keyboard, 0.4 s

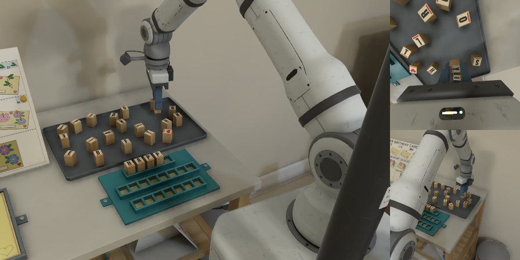R -84 607 1021, 1 100 0, -24 0 97, 23. Base. Camera 670, 3 57 82, 100 -5 0

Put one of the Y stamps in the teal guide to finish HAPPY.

> d11 r26 s55 q6 x9
